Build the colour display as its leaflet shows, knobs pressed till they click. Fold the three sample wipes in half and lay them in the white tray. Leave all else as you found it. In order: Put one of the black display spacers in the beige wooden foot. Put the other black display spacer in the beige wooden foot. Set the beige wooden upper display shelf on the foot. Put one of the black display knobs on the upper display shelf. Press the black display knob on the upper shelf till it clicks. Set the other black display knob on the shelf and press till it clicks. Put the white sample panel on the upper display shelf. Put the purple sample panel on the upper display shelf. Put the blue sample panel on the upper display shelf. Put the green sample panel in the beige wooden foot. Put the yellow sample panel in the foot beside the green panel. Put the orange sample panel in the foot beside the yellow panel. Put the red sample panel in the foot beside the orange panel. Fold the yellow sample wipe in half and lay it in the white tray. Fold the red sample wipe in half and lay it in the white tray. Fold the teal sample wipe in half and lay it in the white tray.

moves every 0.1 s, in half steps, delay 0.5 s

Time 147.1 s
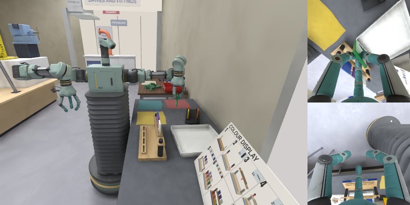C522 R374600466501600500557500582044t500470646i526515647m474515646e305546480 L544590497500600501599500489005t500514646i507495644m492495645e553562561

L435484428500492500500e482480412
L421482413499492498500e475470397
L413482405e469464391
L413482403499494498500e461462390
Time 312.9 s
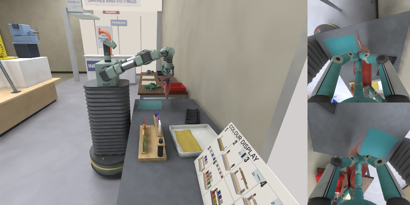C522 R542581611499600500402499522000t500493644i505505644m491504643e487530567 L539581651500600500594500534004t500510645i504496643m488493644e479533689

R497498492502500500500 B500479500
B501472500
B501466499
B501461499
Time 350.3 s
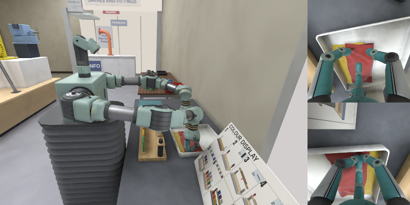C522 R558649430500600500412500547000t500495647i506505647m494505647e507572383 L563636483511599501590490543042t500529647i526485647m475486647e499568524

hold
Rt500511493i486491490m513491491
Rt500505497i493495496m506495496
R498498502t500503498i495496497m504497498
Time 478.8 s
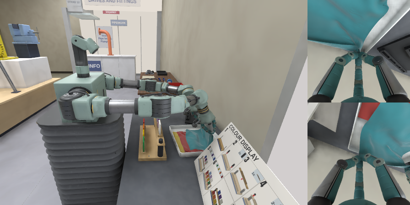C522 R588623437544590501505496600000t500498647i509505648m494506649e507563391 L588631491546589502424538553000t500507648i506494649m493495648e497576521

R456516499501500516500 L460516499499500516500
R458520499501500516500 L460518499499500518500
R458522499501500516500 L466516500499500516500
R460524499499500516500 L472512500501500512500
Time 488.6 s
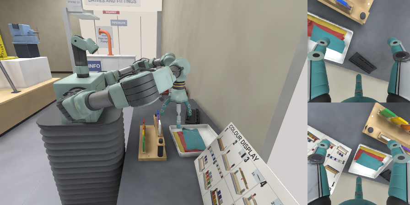C522 R530586413502600501506499600142t500418646i571541646m429541647e490533354 L531587508504600500415504553142t500582646i571459646m429459646e480544557

R449482456 L437482534
R449482456 L437482534500500504500
R453484461500500502500 L442482530
R458486465 L450484526
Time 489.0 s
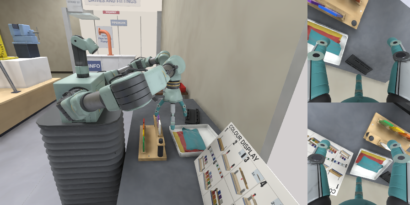C522 R522584405501600501506499600142t500418646i571541646m429541647e483533344 L521584514502600500415502553142t500582646i571459646m429459646e472543565

R466488471 L461488519
R475492478 L469490516500500502500
R483494487
hold
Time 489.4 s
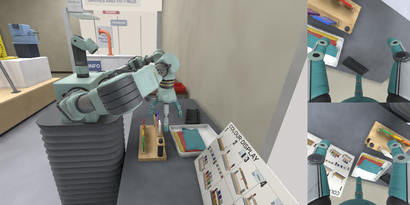C522 R515581399501600501506499600142t500418646i571541646m429541647e478532338 L512582519501600500415501553142t500582646i571459646m429459646e467542570

hold
hold
hold
hold
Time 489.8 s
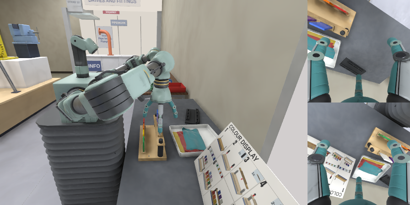C522 R509580394500600501506499600142t500418646i571541646m429541647e473533334 L505580522500600500415500553142t500582646i571459646m429459646e462542574

hold
hold
hold
hold
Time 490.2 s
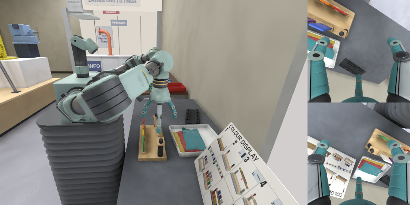C522 R508579393500600501506499600142t500418646i571541646m429541647e472533333 L504579523500600500415500553142t500582646i571459646m429459646e462542575

hold
hold
L498498500
hold
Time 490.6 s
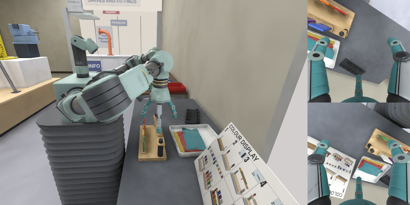C522 R508579393500600501506499600142t500418646i571541646m429541647e472533333 L504579523500600500415500553142t500582646i571459646m429459646e462542575

hold
hold
hold
hold
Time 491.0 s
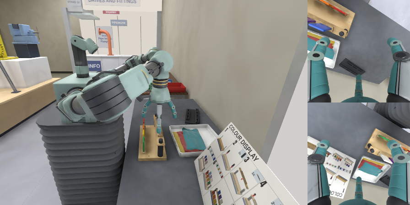C522 R508579393500600501506499600142t500418646i571541646m429541647e472533333 L504579523500600500415500553142t500582646i571459646m429459646e462542575

done
